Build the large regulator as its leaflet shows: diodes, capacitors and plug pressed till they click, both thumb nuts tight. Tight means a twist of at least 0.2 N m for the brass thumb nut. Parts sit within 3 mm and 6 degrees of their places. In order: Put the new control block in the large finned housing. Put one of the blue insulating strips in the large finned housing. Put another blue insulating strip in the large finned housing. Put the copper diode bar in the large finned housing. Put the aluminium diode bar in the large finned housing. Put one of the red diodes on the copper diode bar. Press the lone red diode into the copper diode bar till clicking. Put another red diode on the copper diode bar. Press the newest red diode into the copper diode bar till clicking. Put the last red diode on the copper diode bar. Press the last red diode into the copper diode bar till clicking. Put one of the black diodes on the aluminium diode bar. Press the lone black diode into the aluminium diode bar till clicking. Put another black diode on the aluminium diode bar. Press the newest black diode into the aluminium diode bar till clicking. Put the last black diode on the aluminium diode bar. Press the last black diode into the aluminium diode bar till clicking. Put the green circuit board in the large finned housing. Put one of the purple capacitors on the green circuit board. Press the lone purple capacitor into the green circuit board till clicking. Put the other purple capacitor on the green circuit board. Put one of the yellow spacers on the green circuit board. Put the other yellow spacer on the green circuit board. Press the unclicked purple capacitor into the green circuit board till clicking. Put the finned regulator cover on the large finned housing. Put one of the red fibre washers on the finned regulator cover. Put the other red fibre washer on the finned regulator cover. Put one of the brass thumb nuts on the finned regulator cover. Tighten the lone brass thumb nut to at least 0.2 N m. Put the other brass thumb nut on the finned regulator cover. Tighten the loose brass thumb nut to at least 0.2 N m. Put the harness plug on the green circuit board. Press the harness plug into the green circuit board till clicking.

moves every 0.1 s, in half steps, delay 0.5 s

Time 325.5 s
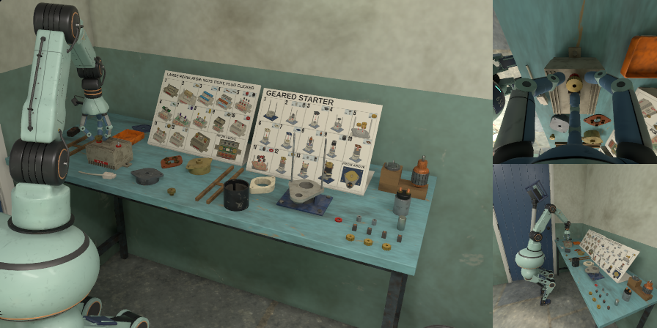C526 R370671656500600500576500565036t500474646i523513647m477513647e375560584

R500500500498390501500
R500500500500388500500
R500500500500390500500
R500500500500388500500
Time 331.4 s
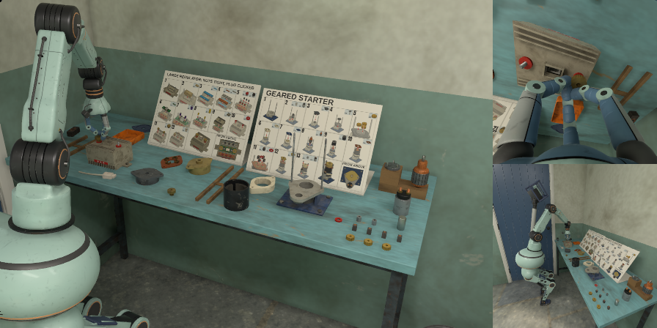C526 R371671656501600500424500565009t500486646i491504635m492490639e375560584

Rt500501500i514498511m503513506
R491502501t500492499i531512510m488516504
R491492501t500491499i537514509m485518503
R493488500t500491499i543516508
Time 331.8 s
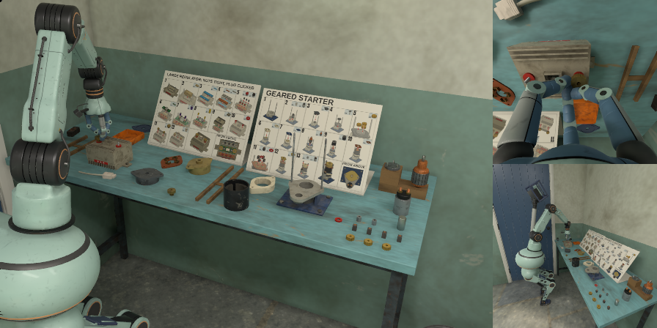C526 R371671656501600500447500585009t500486647i490504636m492490640e375560584

Rt500496499i538513503m494513500
R500506500i518504501
R500516500500500500500i497497500m501505500
R500518500i487495500
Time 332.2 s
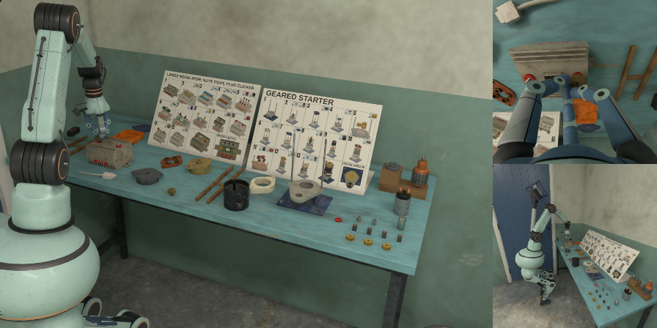C526 R371670656501600500448500585012t500482648i492504639m488492645e375560584

Ri487495500
R500502500500480500500t500504500i495499500m504497500
R500502500501442502500i496498500
R499502498501436502500t500504500i496498500m504497500
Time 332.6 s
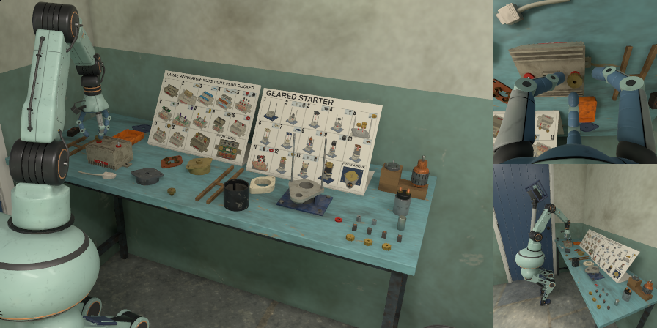C526 R370669656500600500447501585046t500474646i537519646m477512646e374559583

R500500500500466500500t500504500m505497500
R500500500t500504500i496498500
Rt500504500i496498500m505497500
Rt500499500i496498500m505497500
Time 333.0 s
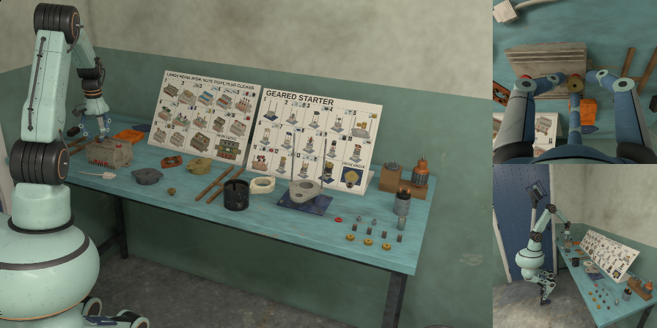C526 R370671656501600500443500582036t500475646i524514647m478513647e375560584

R500500500500514500500i496497500m501500500
R500500500500536500500t500502499i499499499m503498498
R500500500500552500500t500511496i489494494m512493493
R500500500500556500500t500517493i481490489m520488488
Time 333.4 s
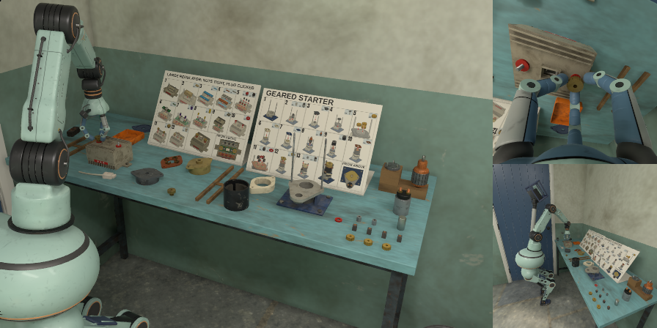C526 R370671656500600500422500562026t500480647i521512647m483510647e375560584

R500500500500544500500t500516493m520487488
R500500500500522500500i481492490m518485488
Rt500517492i478492488m518483487
Rt500519490i475491486m519481485
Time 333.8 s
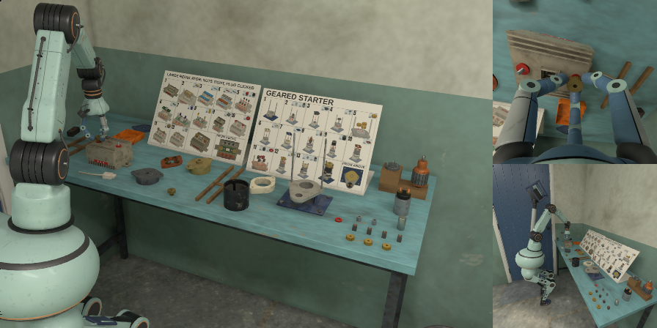C526 R370671656500600500430500572024t500479647i519509647m484510647e375560584

Rt500521489i472490484m521479483
R499500498500514500500
R499500498500536500500
R499498498500552500500i473491484m520478482
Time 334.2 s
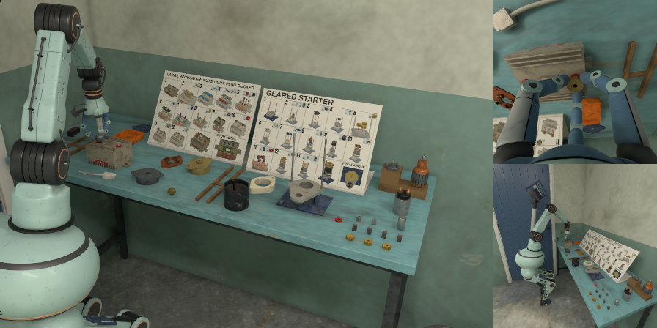C526 R370671656500600500455500589020t500482646i518507646m489512646e375560584

R497498499500558500500i472492484m519476483
R497500499500548500500i471494484m517474483
R497498499500524500500i470496484m514472483
R498498501t501521488i470498484m513469483
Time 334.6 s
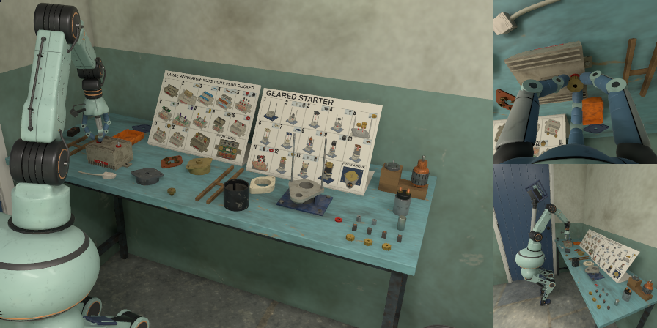C526 R370671656500600500462500592019t500482646i518507646m490512646e375560585

Rt501521488i473500486m514468482
Rt501522488i474501487m515467482
R503498501500514500500
R503498501500538500500t501522488i474502487m514466481
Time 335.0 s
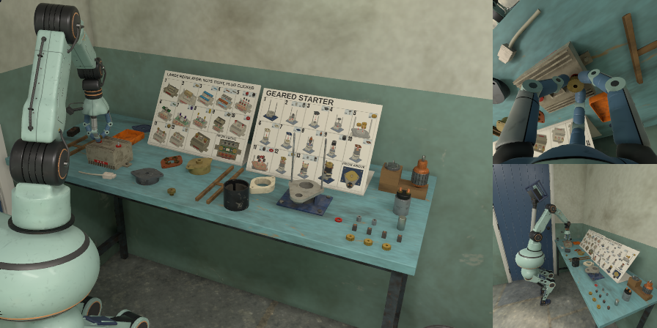C526 R370671656500600500496500600020t500482646i518503645m493516645e375560585

R504498500502554499500t501522488i474503488m514465481
R504498500502558499500
R504498500500546500500t501522488i474506489
R503500501500524500500t501522488i472507488
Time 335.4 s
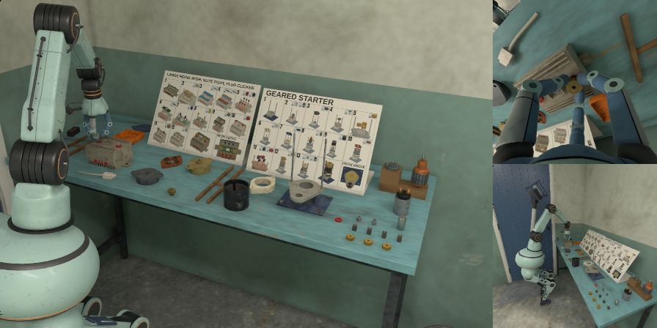C526 R369671656500600500496500600019t500482646i516503644m491515646e374560585

Rt501522488i471509487
hold
Rt501522488i470509487m516467480
R503500501500516500500t501522488
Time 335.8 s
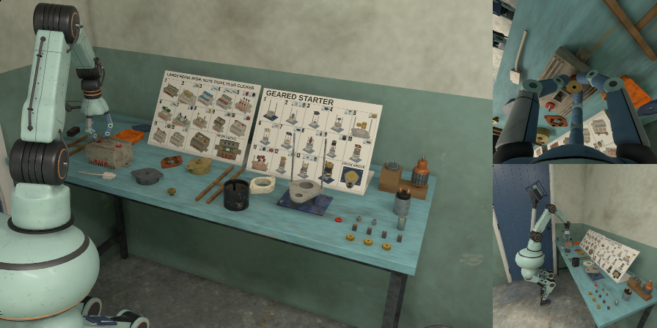C526 R369671656501600500534500594019t500482646i517501645m489513647e374560584

R503500501500540500500t501522488
R503500501500556500500t501522488
R503500501500560500500t501522488
R503500501500548500500t501522487
R504500495500524500500t501522487i477503488
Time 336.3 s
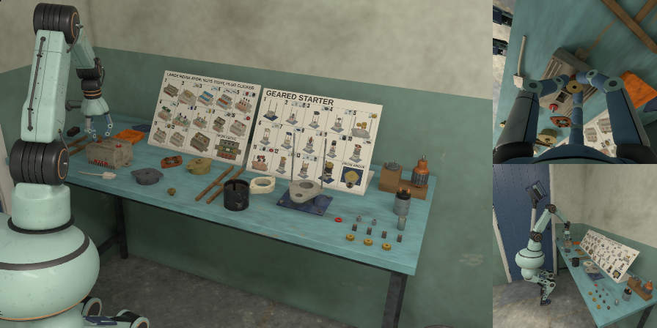C526 R369671656501600500538500592019t500482646i517501645m489513647e374560584

Rt501523487i487494492
Rt501523487i492479490m512469483
R501500494500502500500t501523487
Rt501524487
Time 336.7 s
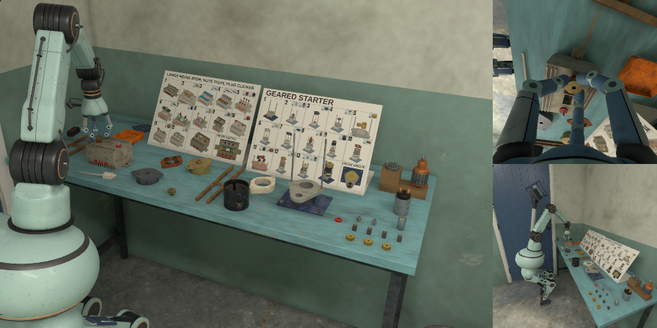C526 R369671656501600500567499574018t500482646i512508645m490515646e374560585

Rt501525487i493485493m511469484
R498500494499514498500t501525487
R498500494499536498500t501525487
R498500494500552500500t502525487i491481491m510470485
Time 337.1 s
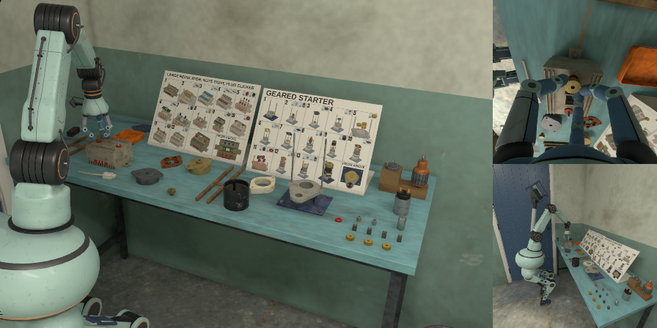C526 R370671656500600500574499567019t500480646i501516641m491513646e375560585

R498500494500558500500t502525487i491482490
R497500495500548500500t502526486i491485492m508469485
R494500499500524500500t502526486i490485491
R494500502500508500500t502526486i488485490
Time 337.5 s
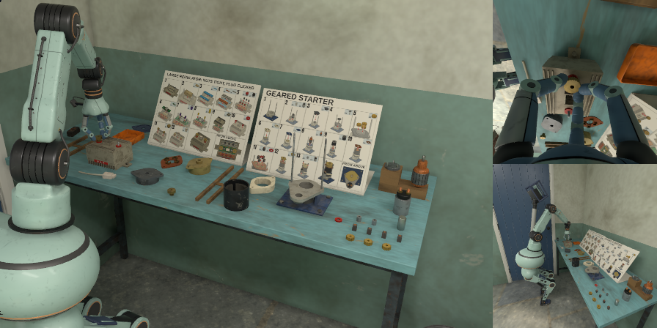C526 R370671656500600500577499564018t500479647i502515641m492513646e375560585

Rt502525486m510473485
Rt502525486
R494500502500496500500t501513494i493492495m506486494
R494500502500484500500t500500501i499500500m501500500
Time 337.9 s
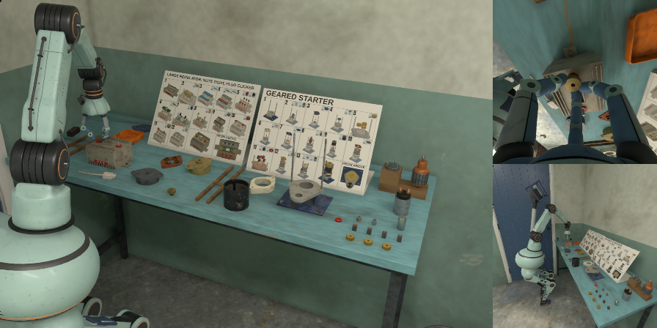C526 R371671655500600500595500532017t500479647i505513642m490509646e375560584

R494500502500482500500t500498500i502501500m498501500
Rt500495500i504501500m497501500
Rt500492499i511502501m489503499
Rt500495499i514503503m487503499
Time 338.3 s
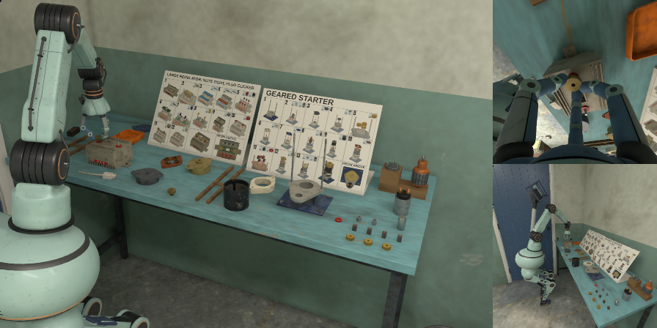C526 R370671655500600500596500529017t500479647i505513642m490509646e375560584

Rt500499500i518499504m487502500
Ri511497503m495500501
Ri505496501
hold
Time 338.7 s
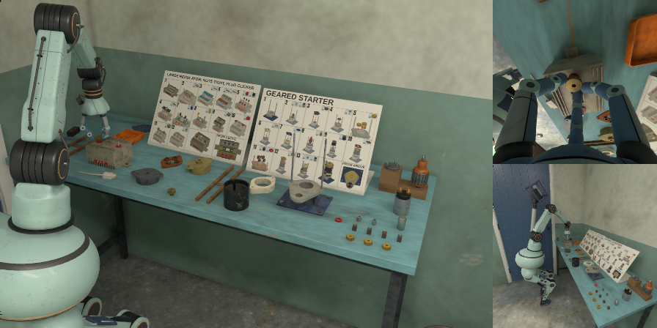C526 R370671656500600500592500538023t500477647i506517642m488513647e375560584

Ri499499500
hold
Rm499500501
R503488498
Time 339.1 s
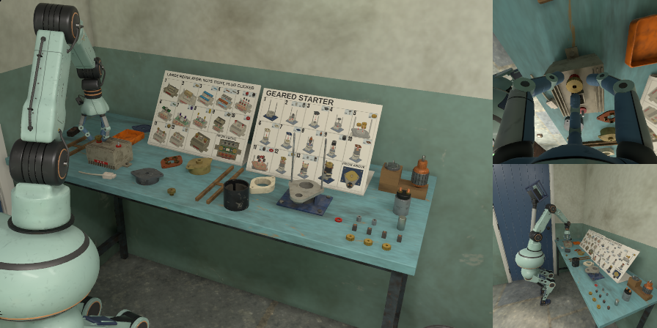C526 R370671656500600500592500538040t500473647i523516646m476514646e375560584

R511466491
R530454473t500499500
R557458449
R576470430500498500500
R585484422
R587494421500498500500
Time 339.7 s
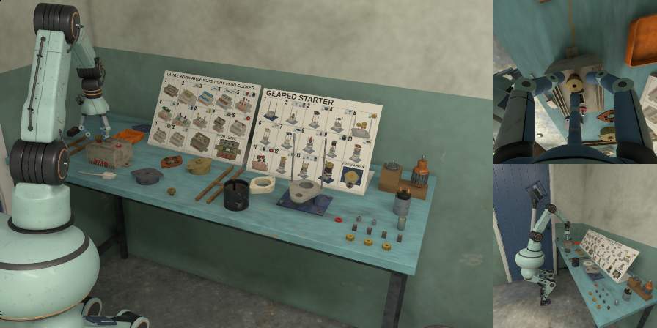C526 R370671655500600500592500538038t500473647i524514646m477513647e375560584

R586500423
R585500422497498499500
R587500421
R589500419499496498500
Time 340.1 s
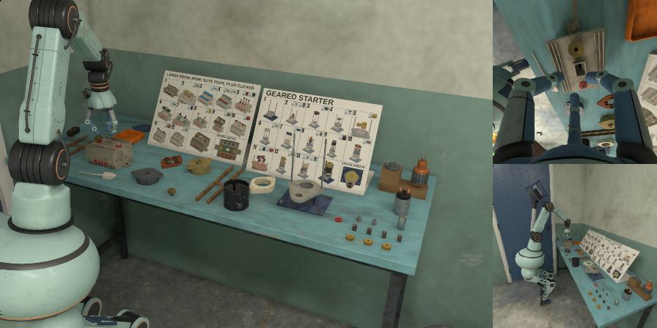C526 R381662646500600500592500539039t500472647i523514646m476513647e378554572

R586500423
R588500422499498498500
R588502422499498498500
R583512425
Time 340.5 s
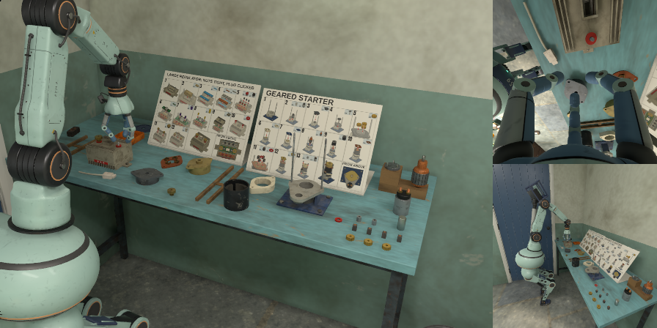C526 R400661629499600501592500540039t500472647i523514646m476513647e380549560

R576528430497498499500
R567550441
R556574450
R543586460
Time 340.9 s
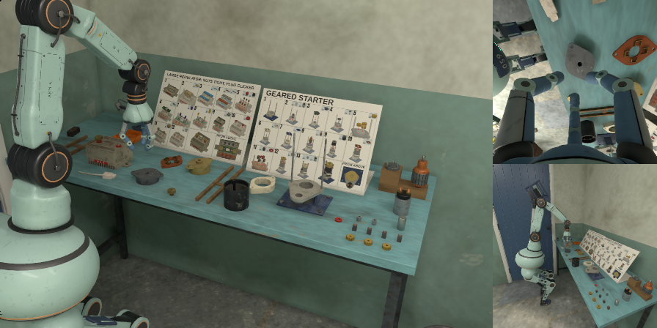C526 R419661612499600501591500542039t500472647i523514646m476513647e379548554

R529582472
R518560484
R507528493501500497500
hold
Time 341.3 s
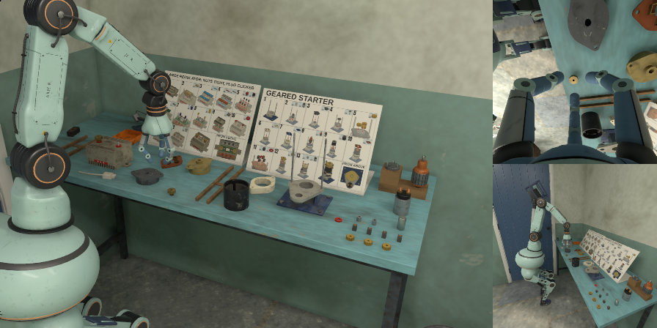C526 R435667597499600501590501544039t500472647i523514646m476513647e384549556

hold
hold
hold
hold
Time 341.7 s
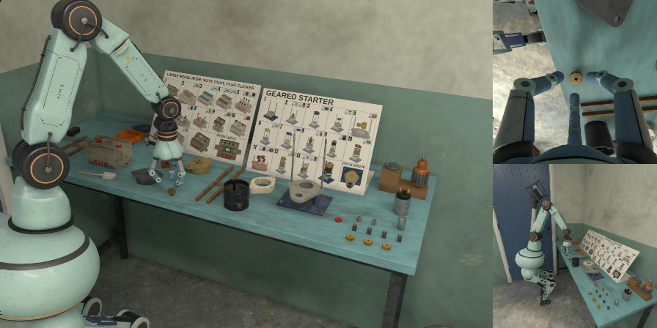C526 R442683591499600500590501544039t500472647i523514646m476513647e396554563

R501500502
hold
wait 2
R502512499
R503522501
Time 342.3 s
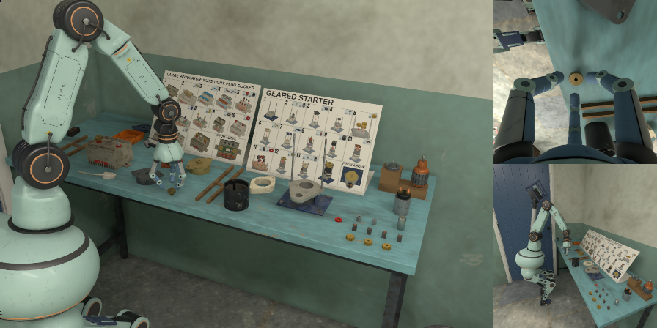C526 R443684591500600500590500544039t500472647i523514646m476513647e396554563

R503526501
R503524501
R500514500
R500504500
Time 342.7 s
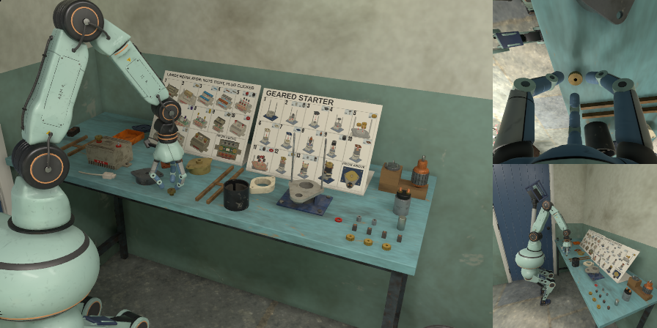C526 R443684591500600500590500544039t500472647i523514646m476513647e396554563

hold
R500500500t500506500i497498501m506497500
hold
Rt500506500i496497500m506497499
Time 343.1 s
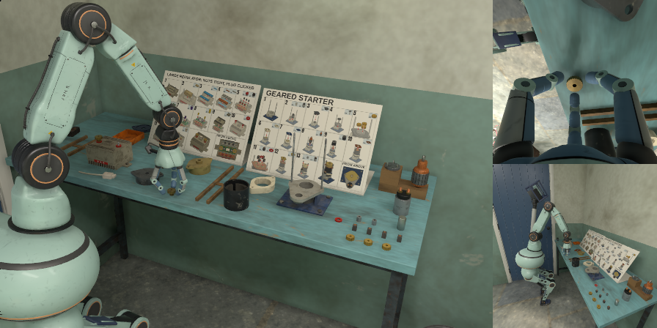C526 R443689591500600500590500543039t500472647i523514646m476513647e400556566

Rt500506500i495497500m506497500
Rt500506500i495497500m505497500
Rt500506500i495497500m505497500
Rt500500499i495497499m500500499
Rt500506497i493496497m508495496
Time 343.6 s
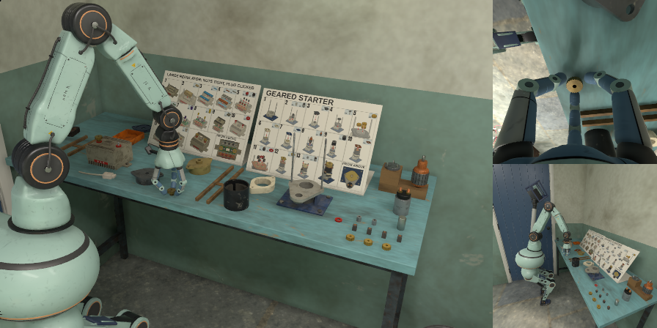C526 R443690591500600500590500544032t500476647i522513647m480512647e400556566

Rt500511494i488493493m514492492
hold
hold
Rt500510496m513492493
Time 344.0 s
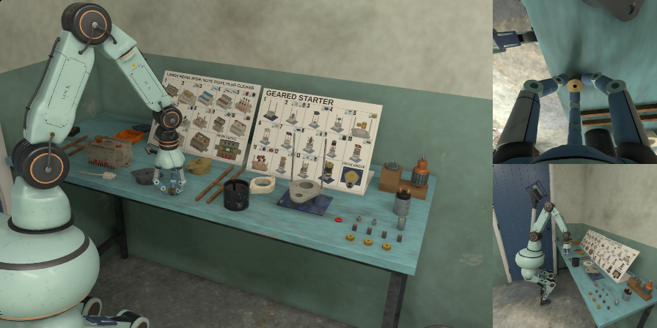C526 R443689591500600500590500544023t500481648i518510647m483510648e400556566

Rm513491493
hold
hold
R498482501
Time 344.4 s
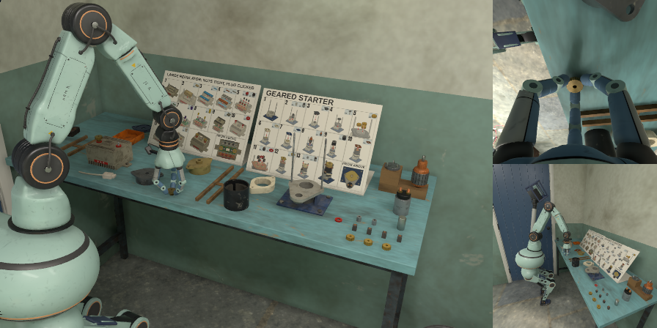C526 R443690591500600500590500544021t500482646i516509647m484510647e400556566

R494468506500494500500
R485468517500470500500
R475474528498444501500
R468480535498432501500t500511495i488493494
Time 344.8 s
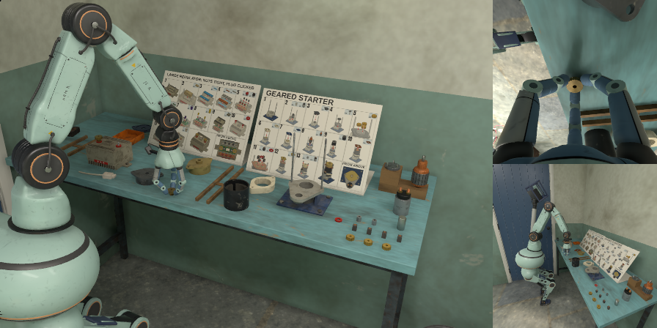C526 R443690591500600500590500544021t500482647i516509646m484509647e400556566

R464484537500428500500t500512495i486493493m515490492
R461484539501426502500t500513494i485492492m517489491
R461482539501426502500t500514494i484491492m518489490
R464482540501426502500
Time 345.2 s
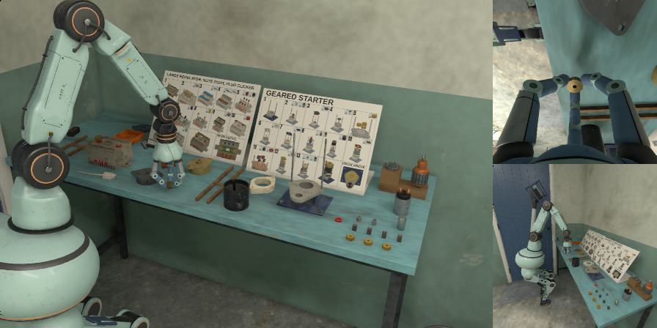C526 R441684594500600500582500557021t500482647i516509646m484509647e396554564

R463484538500426500500
R461484539500426500500
R462482541501426502500
R464482540501426502500
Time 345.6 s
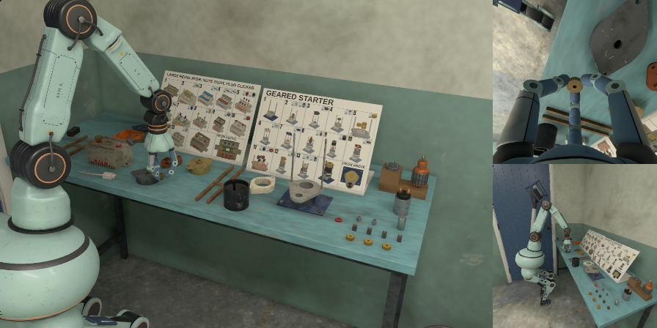C526 R433680602500600500541500591020t500482646i516509646m484509647e391553564

R463484538501426502500
R463484538501426502500
R463484538500426500500
R462484541500424500500
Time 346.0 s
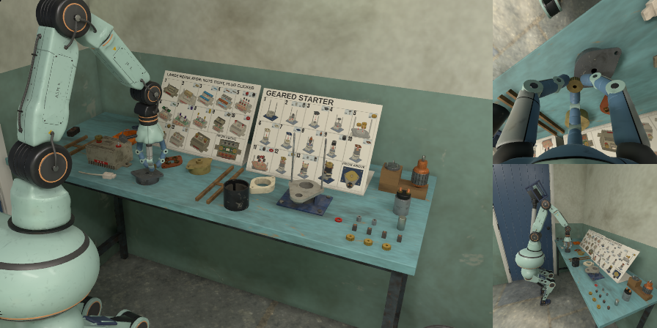C526 R426677609501600500493500600020t500482647i516509646m485509647e387552563

R464484540499426503500i484491491m517488490
R463484538499428503500
R463484538501426502500
R463484538500426500500
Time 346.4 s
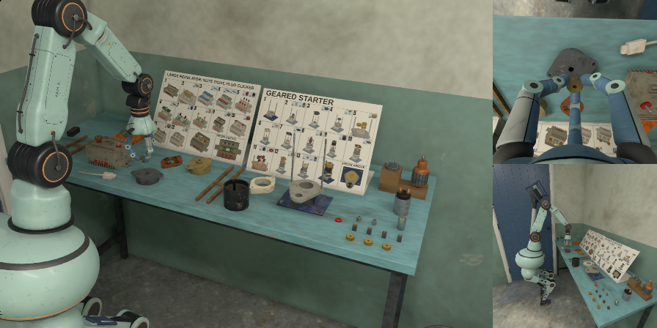C526 R417673618500600500435500576020t500482647i516509646m485509647e385551564

R464482540500426500500
R462482541501426502500
R463484538501426502500
R463484538501426502500
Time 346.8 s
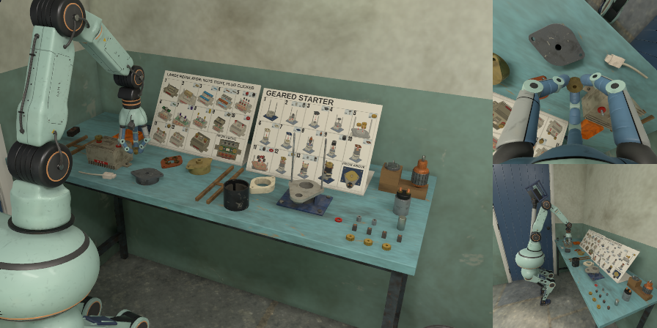C526 R408669627500600500405500530020t500482647i516509646m484509647e383552565

R463484538501426502500
R464486537500428500500
R468490535500432500500
R477510524501454502500
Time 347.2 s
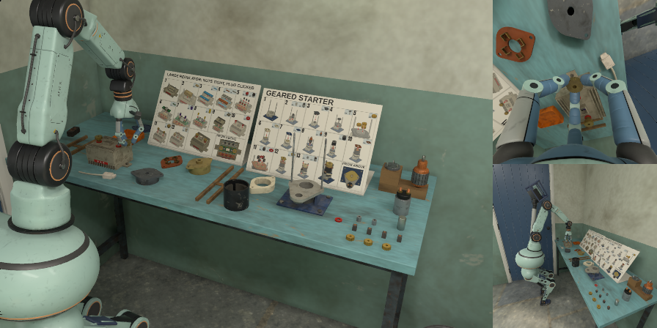C526 R400665635501600500403500474020t500482647i516509646m484509647e382552567

R489528512501480502500
R495522503t500512495i487493494m515490492
R500506500500498500500t500510496i490494495m512491494
Rm513491493
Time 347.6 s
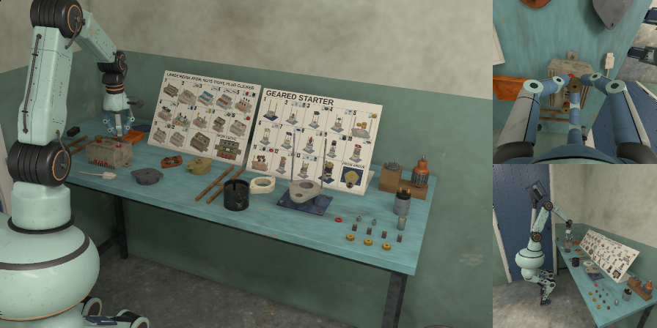C526 R393662642501600500427500431020t500482647i516509646m484509647e380553571

R500500500
hold
R500500500
R500504500501500502500
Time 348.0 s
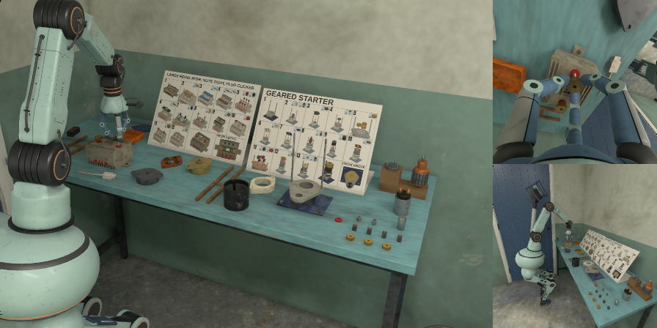C526 R389666646500600500444500417020t500482647i516509646m484509647e380555575

R500512500502500503500
R500516500
R500516500
R499512498
hold
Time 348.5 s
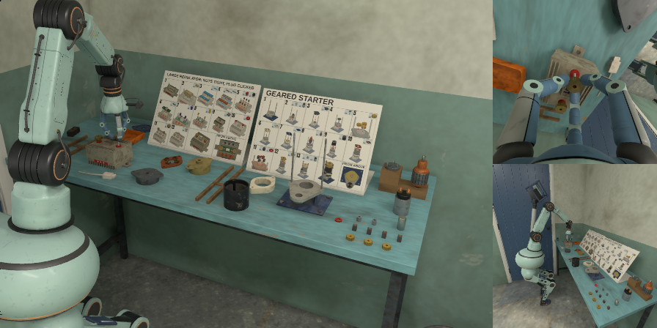C526 R389666646500600500444500417021t500482647i516509646m484509647e380555575

hold
Rt499511494i489494494
Rt499511495i490494495
R500502500t499512495i489494495
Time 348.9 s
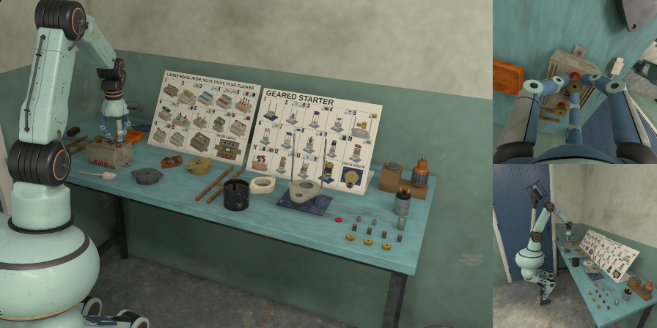C526 R389669646499600501444500417021t500482647i516509646m484509647e380556576

R500506500t499513494i487493493m515490491
R498506501t499511495i490494495m513491493
Rt499511495i489493495m513491493
Rt499513494i487492493m515490492
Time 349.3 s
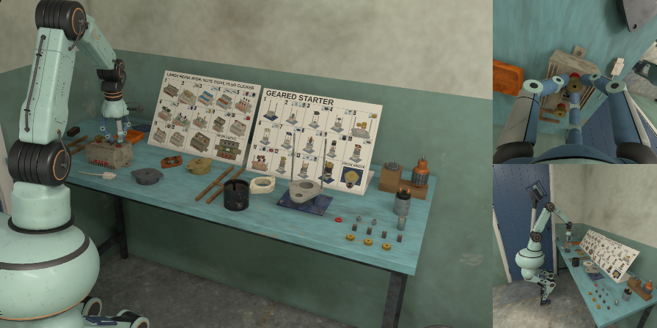C526 R389669646499600501444500417021t500482647i516509646m484509647e380556576

Rt499514493i485492492m516489491
Rt499515493m517489490
R500502500500526500500t499517492i481490490m520487488
R500502500499570498500t499517491i481489489m520487487
R500502500498602497500t499517491m520486487
